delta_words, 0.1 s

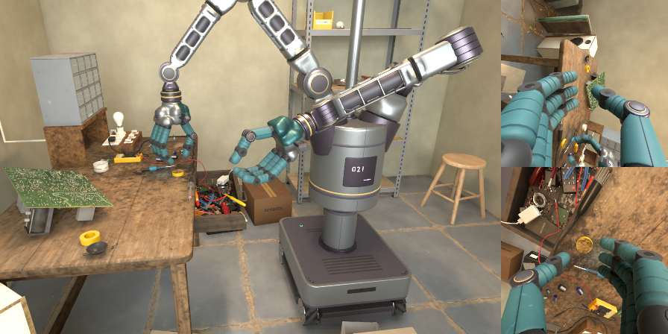R -329 491 1415, 0 100 0, -74 0 -67, 67, tips 0 -49 232, 37 46 235, 0 46 235, -37 47 235. L -31 395 1023, -82 40 -40, -36 -92 -17, 31, tips 0 31 232, 37 -28 235, 0 -28 235, -37 -28 234. Camera 1347, 0 36 93, 100 0 0

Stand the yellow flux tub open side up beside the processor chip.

R right 1 down 27 tipaway 0 open 1t500499500i500500500m500500500r500500500 L right 0 open 1t500499500i500500500m500499499r500500501
